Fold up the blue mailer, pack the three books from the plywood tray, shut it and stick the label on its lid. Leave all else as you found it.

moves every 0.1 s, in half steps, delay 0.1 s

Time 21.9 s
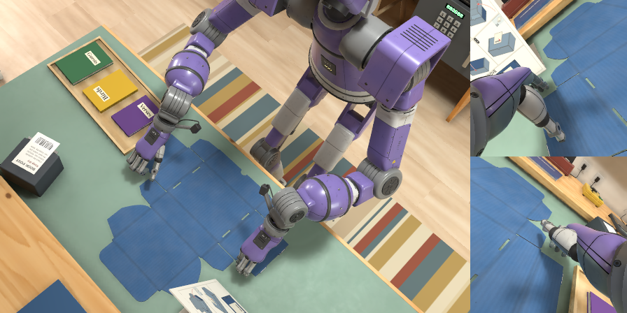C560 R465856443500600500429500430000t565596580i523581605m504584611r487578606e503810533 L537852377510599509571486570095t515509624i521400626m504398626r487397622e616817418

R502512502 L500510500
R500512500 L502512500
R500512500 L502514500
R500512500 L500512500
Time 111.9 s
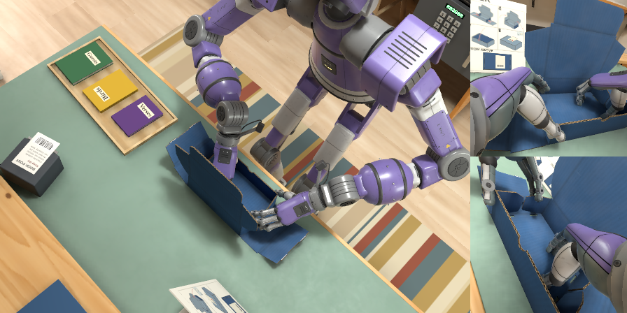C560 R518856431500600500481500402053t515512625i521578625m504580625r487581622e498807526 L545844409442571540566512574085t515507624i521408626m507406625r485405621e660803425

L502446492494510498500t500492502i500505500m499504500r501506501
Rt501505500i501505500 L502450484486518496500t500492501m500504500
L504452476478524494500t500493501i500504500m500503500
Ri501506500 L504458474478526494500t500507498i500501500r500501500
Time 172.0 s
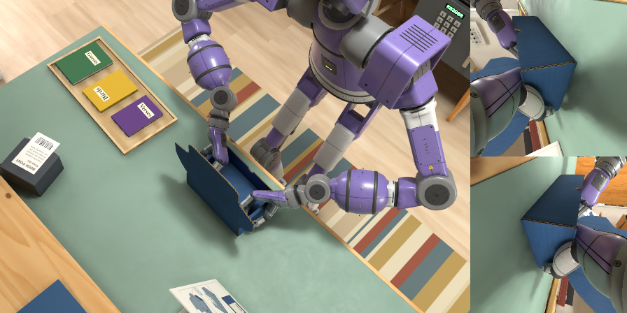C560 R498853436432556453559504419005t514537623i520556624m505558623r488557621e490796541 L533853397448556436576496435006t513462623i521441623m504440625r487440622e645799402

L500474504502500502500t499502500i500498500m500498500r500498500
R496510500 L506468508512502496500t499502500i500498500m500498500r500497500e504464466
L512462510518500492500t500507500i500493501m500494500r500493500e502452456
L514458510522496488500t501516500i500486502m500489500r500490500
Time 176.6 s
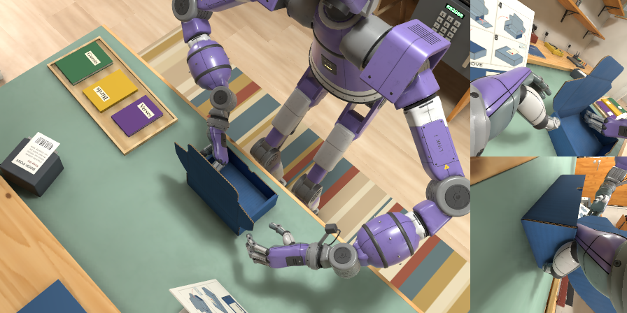C560 R498853436432556453559504419005t513537623i520556624m505558623r488557621e490796541 L539828381453547575585500553051t515487624i521420625m504420625r487419621e644781388

L508500524500498500500
L516498520500496500500
L518500522500494500500
L520500524500494500500
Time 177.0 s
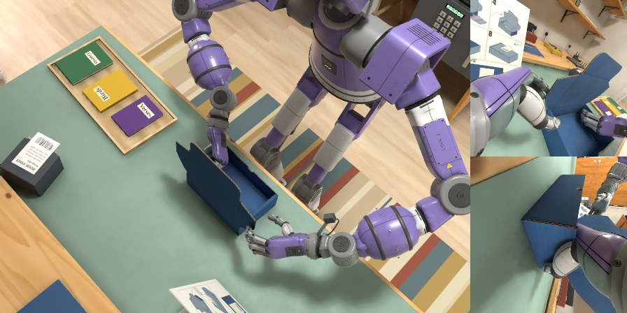C560 R498853436432556453559504419005t513537623i520556624m505558623r488557621e490796541 L539828387451547573583500555051t515487624i521420625m504420625r487419621e647780389

L520500528502494500500
L518500528502494500500e530498518
L516502532500494500500e528502522
L512504532500494500500i499501500
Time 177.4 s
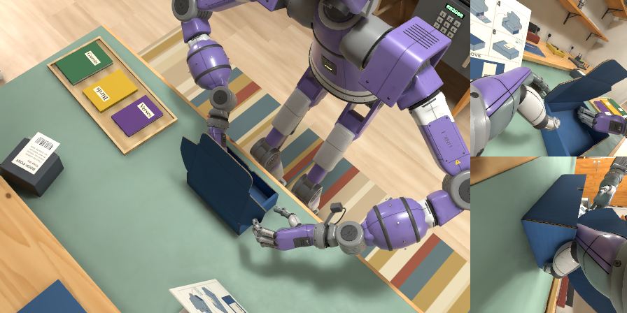C560 R498853436432556453559504420005t513537623i520557624m505558623r488558621e489796542 L544827392447547571580500559052t515487624i521419625m504419625r487419621e654778392

L508502534500492500500
L500502536502492500500m501502500
R496516500494502508500 L492500536502490500500i500502500
L482500532500488500500i501503500
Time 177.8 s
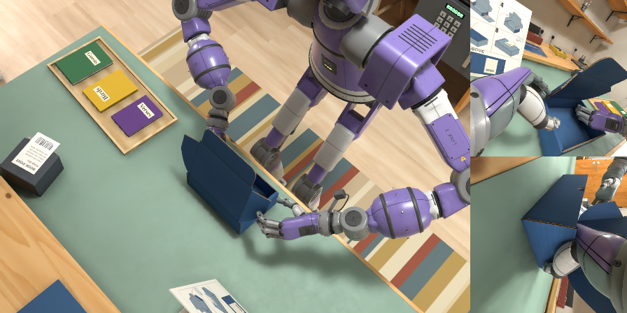C560 R498853436433556452560503420005t514538623i520557624m505558623r488558621e490795542 L546828398443547567576500564053t515487624i520418625m504419625r487419621e658777395

L474500526500486500500
L470500522500486500500
L468500522500484500500m499499500
L468500518500480500500
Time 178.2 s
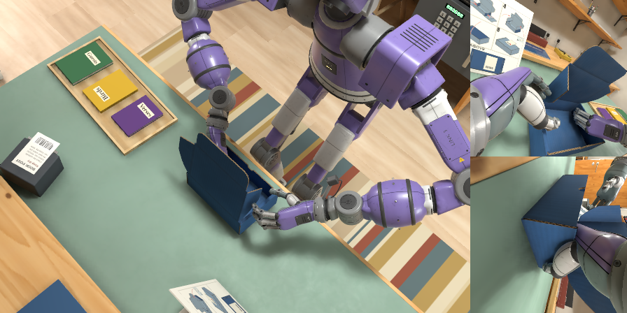C560 R498853436433556452560503420005t514538623i520557624m505558623r488557621e490795542 L541827404436547561569500572051t515487624i521421625m505420625r487419621e657777393

L466502514500478500500
L466502512500476500500
L464502510500476500500i501499501
L464504506500478500500
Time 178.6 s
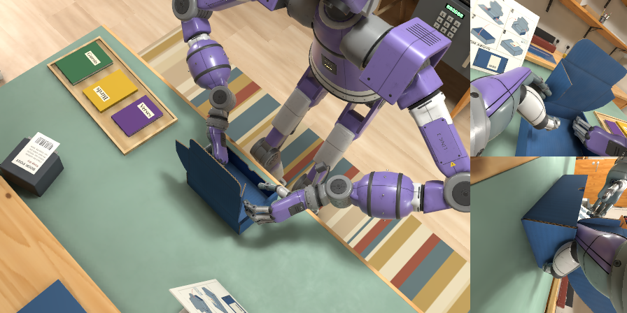C560 R498853436433556452560503420005t514538623i520557624m505558623r488557621e490795542 L535827407427547550556500583051t515487624i521422625m504419625r487419621e651778390

L462504502500478500500i501498501
L462504500500480498500
L462502496500482500500i500498500
L464502492500490500500
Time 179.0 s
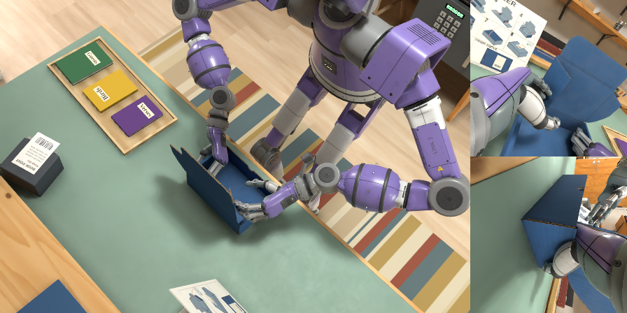C560 R498853436433556452560503420005t514538623i520557624m505558623r488557621e490795542 L528828407420547538543500590051t515487624i522421626m504419625r487419621e645785391

L472504488500498500500i500497499
L504502490500512500500m501500500
L538500494500524500500
L558498496500530500500
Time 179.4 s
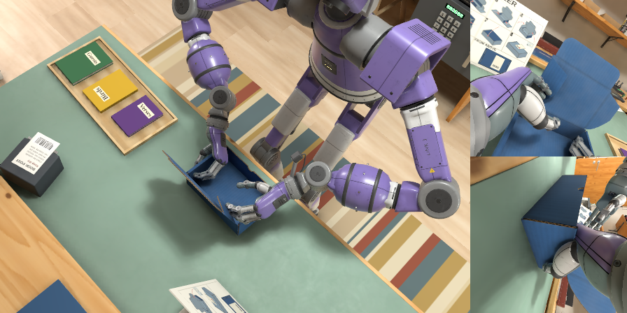C560 R498853436432556453559504419005t514537623i520557624m505558623r488557621e490795542 L524828405419547536541500591052t515487624i521420625m504420625r487419621e642787390

L560498492500532500500i499499500
L558498478500534500500
L554500462500532500500
L554504450500532498500e544510538
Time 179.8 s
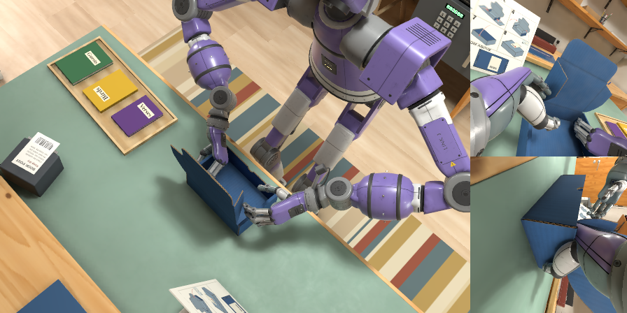C560 R498853436432556453559504419005t513537623i520557624m505558623r488557621e490795541 L537827404429547553561501579052t515487624i521419625m504420625r487419621e653777391

L554504450500530498500i500501500e530518534
L532498466500520500500e514512518
L512498486
L500500498500502500500
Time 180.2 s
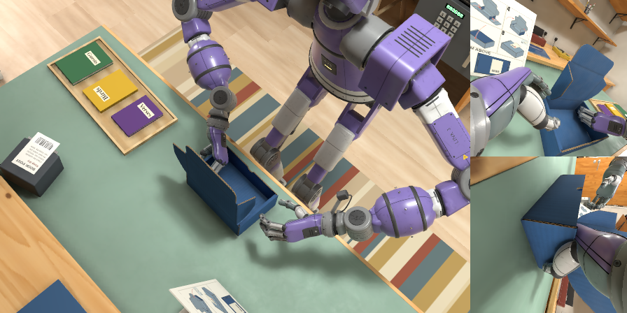C560 R498853436432556453559504419005t513537623i520556624m505558623r488557621e490796541 L548828395442547566575500566052t515487624i521420625m504420625r487419621e660779397

hold
L498500498
Lt500498500i500502500m500502500r500502500
L496502502490508500500t500492500i500508500m500508500r500508500
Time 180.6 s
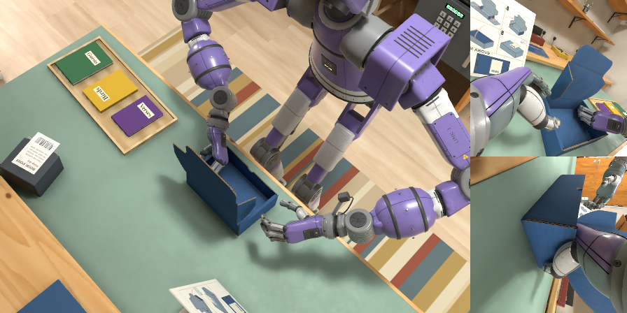C560 R498853436432556453559504419005t513537623i520556624m505558623r488557621e490796541 L548827395443547567576500565052t515487624i521420625m504420625r487419621e660779397

L494504506476518500500t500488500i500512500m500512500r500512500
L494504508470522500500t500496500i501505500m500504500r500506500
L494502508468524502500t501490498i500504499m500502499r500505500
L494502508470522502500t500501500i500501500m500501500r500501500
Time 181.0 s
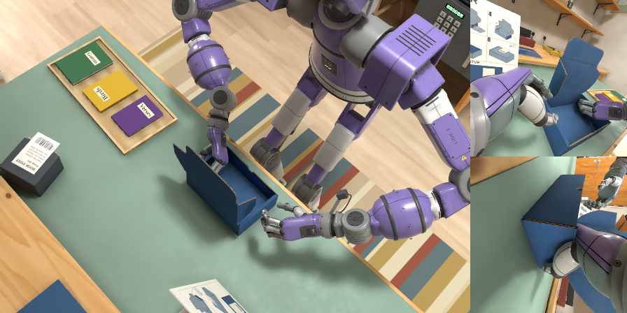C560 R498853436432556453559504419005t513537623i520556624m505558623r488557621e490796541 L547828397451558565584511554034t515478624i521429625m504428625r487428621e659779396

L494504508470522500500t500497500i500503500m500504500r500504500
L494504510470522500500t500499501
L494504510470522500500t501488497i500505499m500503499
L494502510468522500500t500499500i500500501m500501500
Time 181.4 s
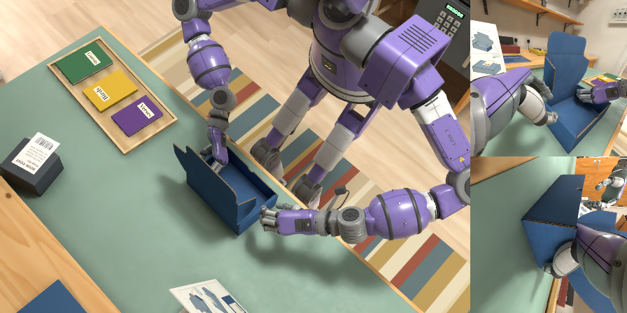C560 R498853436432556453559504419005t513537623i520556624m505558623r488557621e490796541 L547829398460571557591522536027t515474624i521432625m504432625r487432621e657779394

L494502510468524500500t500492498i500504499m500502499
L494504508470524500500t501483495i500510498m500506499
L494506510470522500500t500500501i500501499m499500500
L494504510470522502500t499509502i500496501m500498501
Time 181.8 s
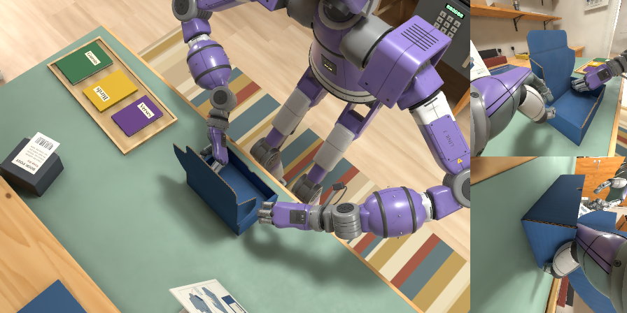C560 R498853436432556453559504419005t513537623i520556624m505558623r488557621e490796541 L546831400469583546595528514008t516460621i521439624m504436624r487432621e654779393

L494504512470522502500i500493502
L494504510470522500500m500499501
L494504510468522500500
L496504510468522500500
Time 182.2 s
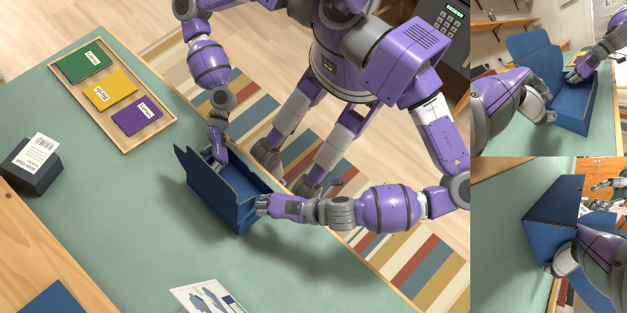C560 R498853436432556453559504419005t513537623i520556624m505558623r488557621e490796541 L546832402474592530595530492025t515473624i521433625m504433625r487432621e652779391

L496506512470522500500
L496506512470524500500
L496506512470524500500e488498492
L496506512470522500500
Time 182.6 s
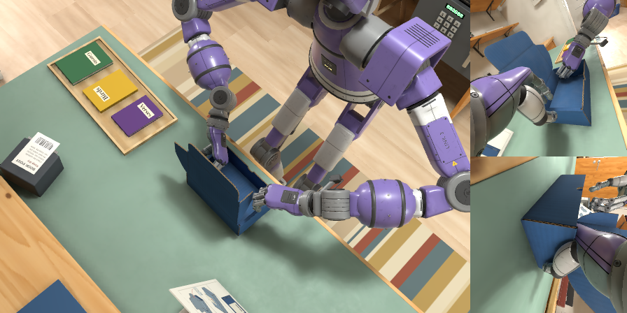C560 R498853436432556453559504419005t513537623i520556624m505558623r488557621e490796541 L545833404477596513592526469025t515473624i521433625m504433625r487432621e650780390

L496506510470522500500
L496506512470522500500
L496506512470522500500r501499501
L496506512468524500500
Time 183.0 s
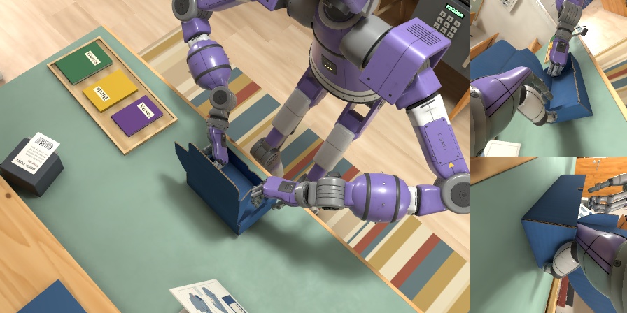C560 R498853436432556453559504419005t513537623i520556624m505558623r488557621e490795541 L545834406477597495585518450025t515474624i521433625m504433625r487433621e648780389

L496508510470522500500
L496522508476518500500
L498536506484512500500
L500552502492506500500
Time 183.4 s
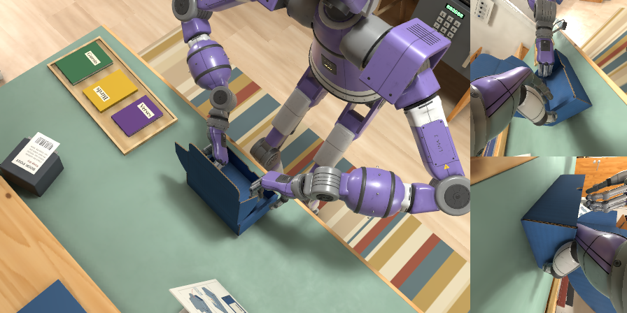C560 R498853436432556453559504419005t513537623i520556624m505558623r488557621e490796541 L544837407474594479576507436025t515474624i521433625m504433625r488432622e645782389

L500560500498502500500
L498544498
L498516500
hold
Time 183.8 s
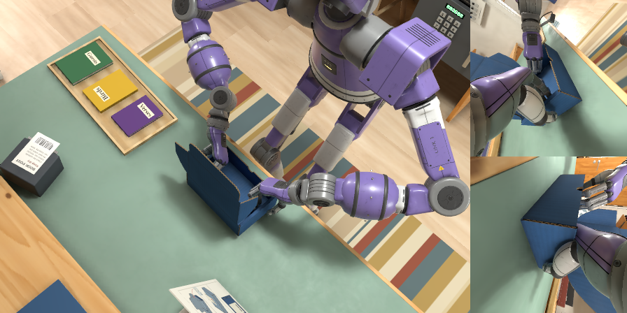C560 R498853436432556453559504419005t513537623i520556624m505558623r488557621e490796541 L544847408474594477575505434025t515474624i521433625m504433625r488432622e644787392

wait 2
Lt500499500i500502500m500502500r499503499
Lt500496500i500505500m500505500r499506499
L498502498i500505500m500505500
Lt500496500i500505500m500505500r500505500
L498502500t500497500i500505500m500505500r500504500
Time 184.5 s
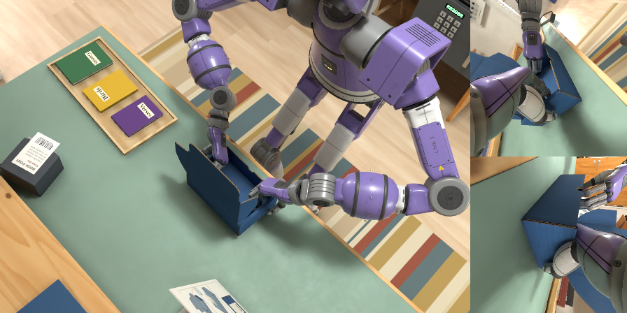C560 R498853436432556453559504419005t513537623i520556624m505558623r488557621e490796541 L544847408474594477575505434019t515471624i521437626m504437625r487437621e644787392

Lt500497500i500505500m500505500r500504500
Lt500497501i500506500m500505500r500502500
Lt500496501i500506500m500501500r500499500
Lt500496500i500506500
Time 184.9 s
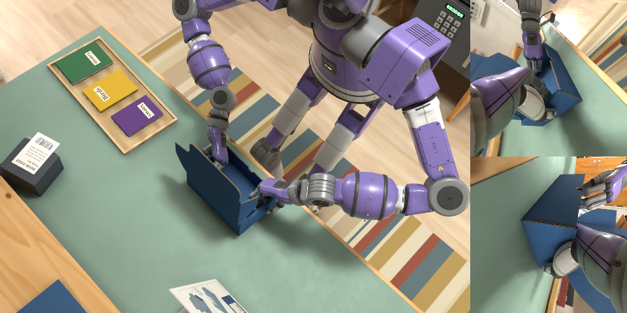C560 R498853436432556453559504419005t513537623i520556624m505558623r488558621e490796541 L544847408474594477575505434010t515467624i521443626m504442626r487440622e644787392

Lt500497499i500502499m500502499r501500500
Lt501487495i499508496m500506497r501502500
Lt503475490i499515493m501510496r501503499
Lt505466483i498521490m501512494r500505498
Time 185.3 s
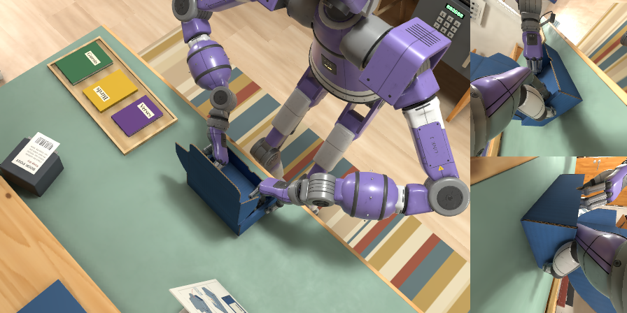C560 R498853436432556453559504419005t513537623i520556624m505558623r488558621e490796541 L544847408474594477575505434006t515465624i521445626m504442626r488439622e644787392

hold
hold
L500502500t504468484
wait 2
R494506502t503517494i500493497 L500508498
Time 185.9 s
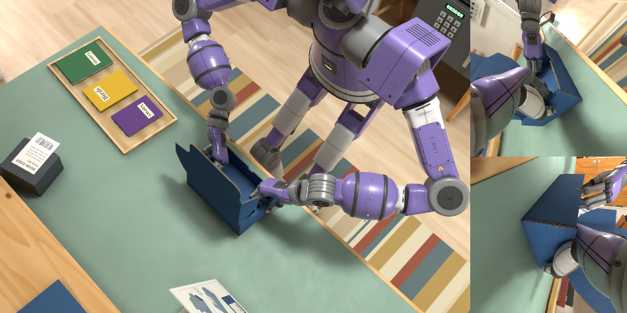C560 R498853436432556453559504419005t513537623i520556624m505558623r488558621e490796541 L544847408474594477575505434004t515463624i523446625m504443625r488441621e644787392

R494498502t501506498i500497499m500499500r500499500 L500514498
R494492500t500499500i499500500m500501500r500501500 L500518500
R496482500494500506500t500498500i500501500 L500522500
R500472504498498496500t499498500i500501500m500501500r500501499 L502522498
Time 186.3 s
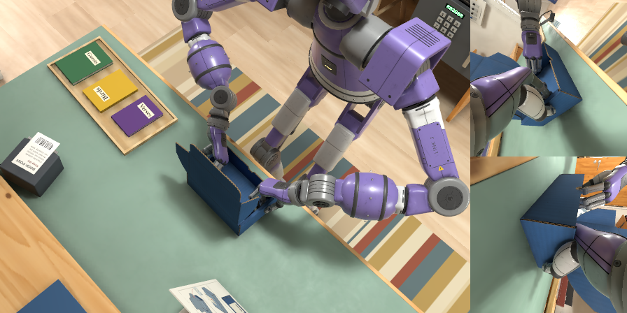C560 R498853436431555453559504419007t514537623i520558625m505559624r488559622e490796542 L544847408473594477575506434003t515463624i523446625m504443625r487441621e644787392

R506464510502498486500t499497500i500501500m500502500r500502499
R508460512508502478500t500494500i500505500m500505500r500506500
R510458514512506474500t501488501i500512500m500513500r500512500
R510454514516510472500t501483501i501520500m500518501r500515500
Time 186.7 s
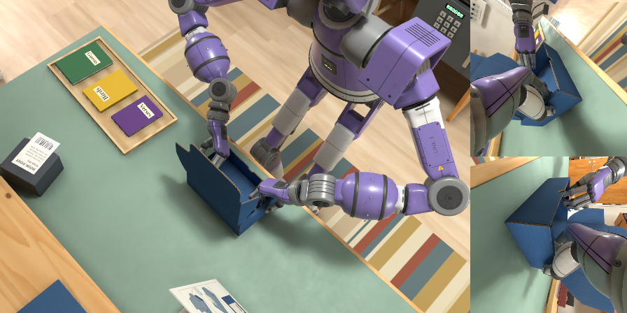C560 R499846438436562454559501419014t513533623i520561625m505562624r487562621e486790543 L544848408473593477575506434003t514464624i523447625m504444625r487441621e644787392

R510454514518512472500t501484501m499515501r500515500
R504460514518514470500i500509500
R496470512514514468500i500502500
R484478512510518468500
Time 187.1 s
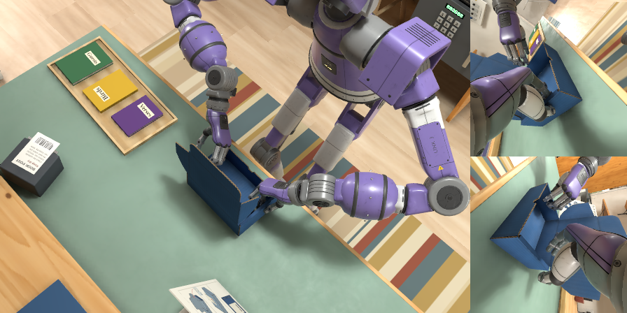C560 R501837442448579467552499415050t515516624i521580625m504580625r487579622e481782543 L544848408473593477575506434003t514464624i523447625m504444625r487441621e644787392

R478484512506518468500t500499500
R474488514504520466500
R472488512504520468500
R472490512504518468500
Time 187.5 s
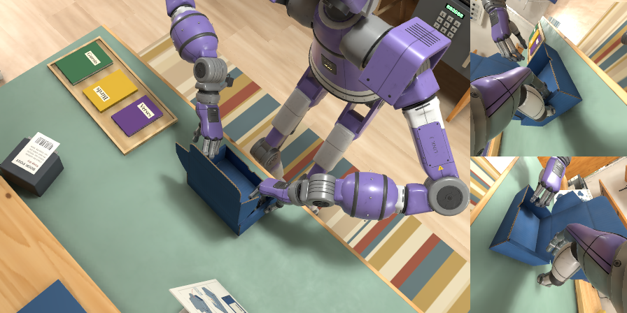C560 R498833445465591477539492408052t515514624i521580625m504580625r487581622e478776546 L544848408473593477575506434003t514464624i523447625m504444625r487441621e644787392

R472488512504518468500
R474490514504520468500
R472490514504520466500
R472490514504520466500
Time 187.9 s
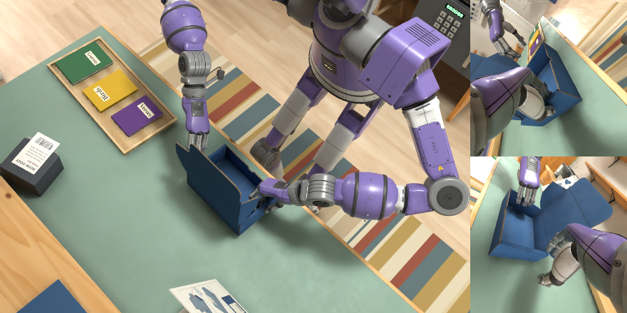C560 R494831449484597483523487404052t515514624i521580625m504581625r487581622e478769550 L544848408473593477575506434003t514464624i523447625m504444625r487441621e644787392

R472490512504518468500
R474490514504518468500
R472490514504520468500
R474492514504520468500
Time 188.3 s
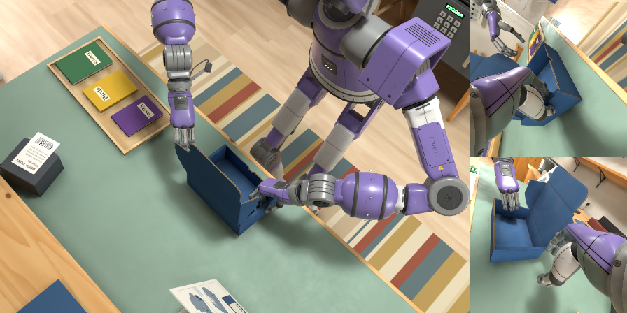C560 R489829452506599487506486401052t515514624i521580625m504581625r487581622e478764554 L544848408473593477575506434003t514464624i523447625m504444625r487441621e644787392

R472492514504518468500
R472492514504518468500
R474492514504520468500
R478496508502520468500
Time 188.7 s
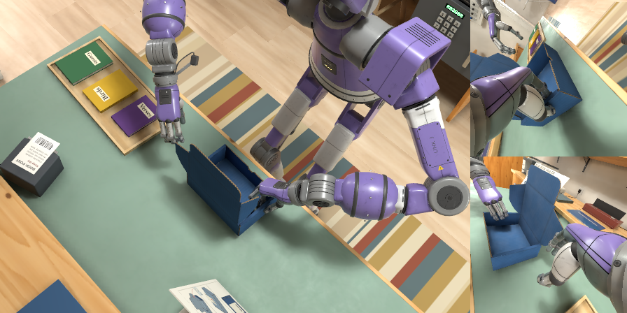C560 R484826456527595487490489401052t515514624i521580625m504581625r487581622e478761556 L544848408473593477575506434003t514464624i523447625m504444625r487441621e644787392

R480500500498518468500
R482504492494518468500e498504496
R486508486492520468500
R488508482490520470500
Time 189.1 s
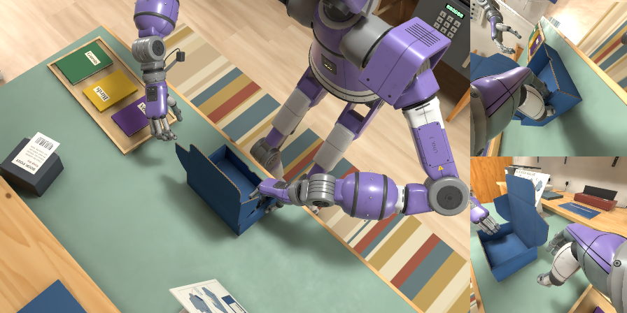C560 R481826456547586480474492404052t515514624i521580625m504581625r487581622e479762557 L544848408473593477575506434003t514464624i523447625m504444625r487441621e644787392

R490508482490520468500
R490510482490520470500
R488510482490520470500
R488510482490522470500
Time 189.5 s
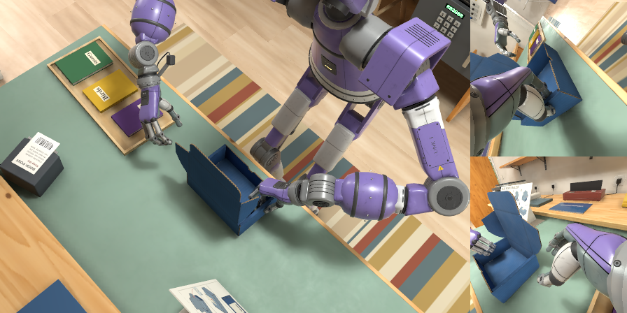C560 R479827452561572466458493409052t515514624i521580625m504581625r487581622e479766555 L544848408473593477575506434003t514464624i523447625m504444625r487441621e644787392

R490510482490520470500
R490512482490520468500
R492510482490518470500e518544496
R494506490494512482500e516532500
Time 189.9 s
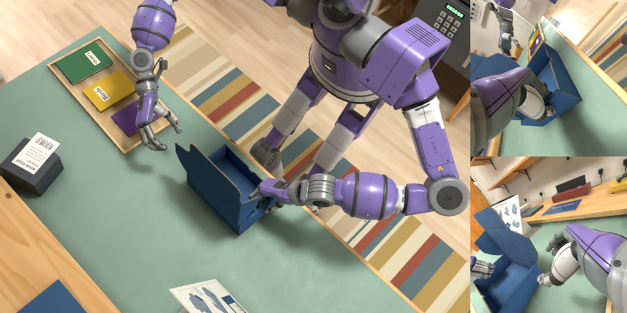C560 R477828448569554452444497417052t515514624i521580625m504581625r487581622e481773554 L544848408473593477575506434003t514464624i523447625m504444625r487441621e645787392

R498504496
hold
hold
R514500490
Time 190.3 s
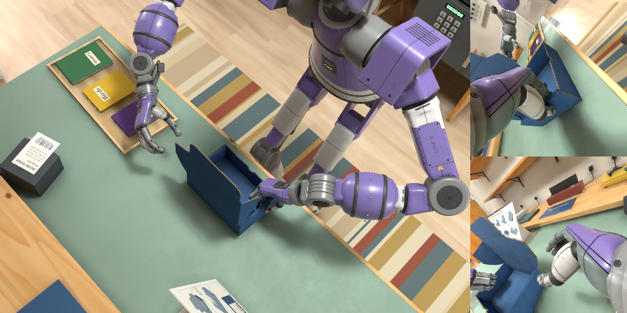C560 R477828447570547447440500420052t515514624i521580625m504581625r487581622e483777554 L544848408473593477575506434003t514464624i523447625m504444625r487441621e644787392

R530498480e504510500
R538498476e506516498
R534500480e506514498
R528500494
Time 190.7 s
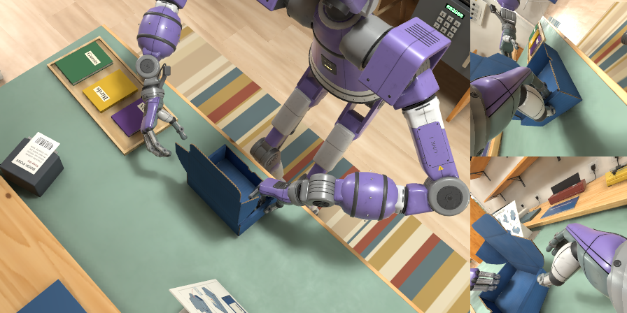C560 R482828444570547447440500420052t515514624i521580625m504581625r487581622e484779554 L544848408473593477575506434003t514464624i523447625m504444625r487441621e644787392

R524500508500502500500
R524500516500504500500
R524500516500506500500
R526502516500506498500e516498526
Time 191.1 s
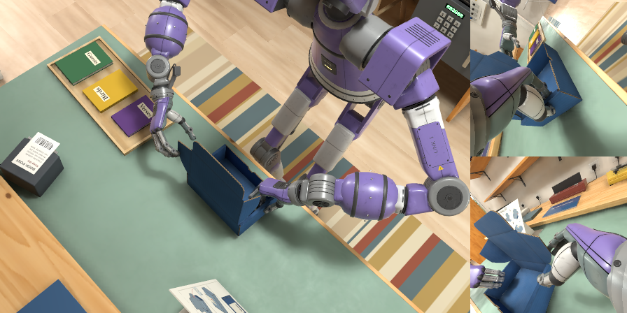C560 R488828445569547446439500421052t515514624i521581625m504581625r487581622e485779556 L544848408473593477575506434003t514464624i523447625m504444625r487441621e644787392

R528502516500506498500e516498526
R530502516500506500500e514496524
R532502514500508500500i500498500e514498522
R534502510500508500500i500497501m501498500e514500518
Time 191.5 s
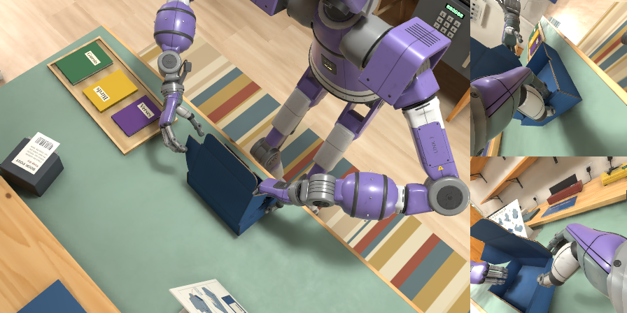C560 R493828448567547442435500424053t515514624i521582625m504582625r487581622e488778561 L544848408473593477575506434003t514464624i523447625m504444624r487441621e645787392

R534502504500506500500
R534502496500508498500
R534504490500510498500m500498500
R532502480500510500500i501496500
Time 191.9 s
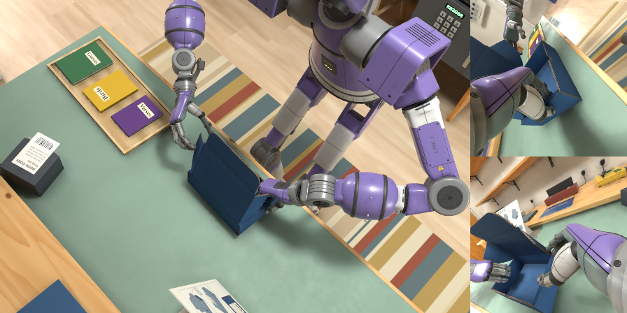C560 R500828449563547438430500429053t515514624i521582626m504581625r487581622e490777564 L544848408473593477575506434003t514464624i523447625m504444624r487441621e645787392

R526500472500512500500
R520498468500516500500i501497499m500501500
R518500468500516498500i500499499
R516502468502520498500
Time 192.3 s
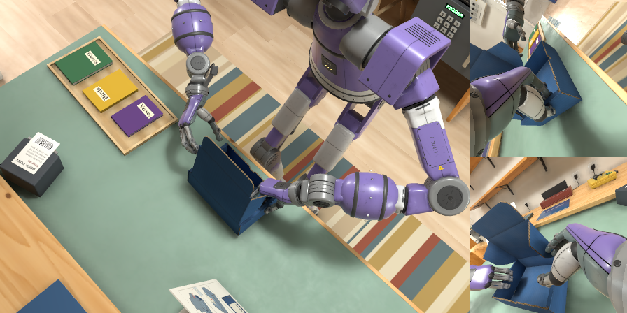C560 R505828444556547431423499437050t515514624i521578626m504580625r487581622e487778560 L544848408473593477575506434003t514464624i523447625m504444624r487441621e645787392

R512502466502524500500i500501500
R510502464500524500500i500502500
R508502464500524500500i500503500
R506504464500524500500
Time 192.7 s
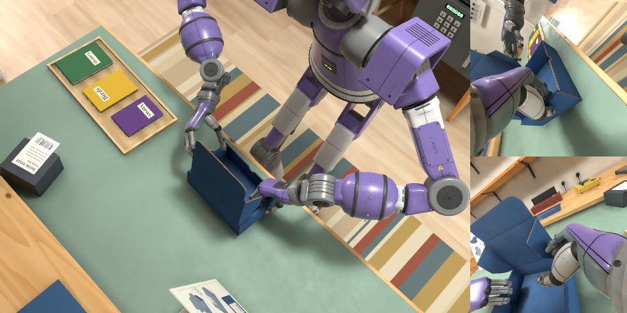C560 R507827438544547423413500450051t515514624i521577625m504581625r487581622e487784555 L544848408473593477575506434003t514464624i523447625m504444624r487441621e644787392

R502504464502522500500i500503501
R498504462502520500500
R494502462500516500500
R490502464500510500500
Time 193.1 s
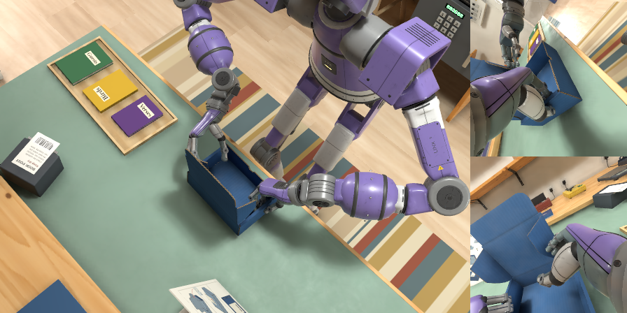C560 R507828431531547417406500465052t515514624i521580625m504581625r487581622e490792548 L544848408473593477575506434003t514464624i523447625m504444624r487441621e644787392

R486502472500502500500i501502500
R490502504500488500500
R496500540500474500500
R500500560500468500500i500502500
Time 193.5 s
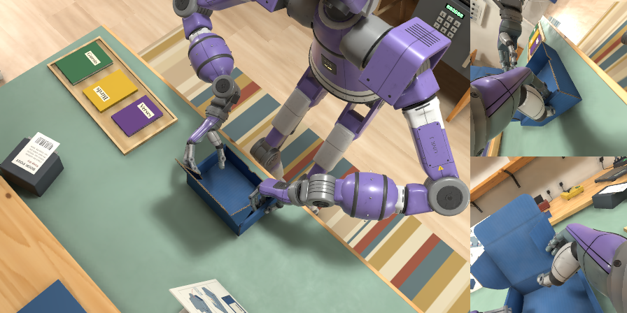C560 R505828427530547417406500466052t515514624i521580626m504580625r487581622e490794545 L544848408473593477575506434003t514464624i523447625m504444624r487441621e644787392

R498500564500468500500
R480500560500468500500
R462500556500468500500
R458500550500470500500i500499500
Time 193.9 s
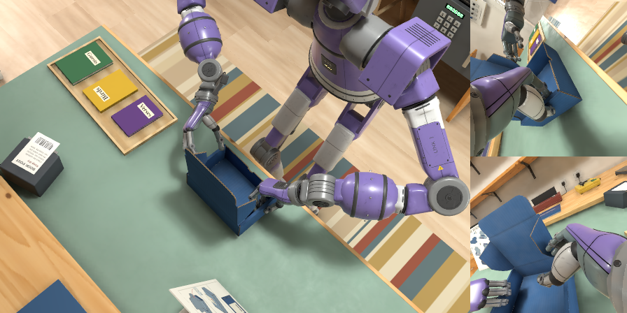C560 R504827440548547426416499446053t515514624i521582626m504581625r487581622e487781557 L544848408473593477575506434003t514464624i523447625m504444624r487441621e644787392

R462502546500472500500
R468502538502478500500i500498500
R482504522
hold
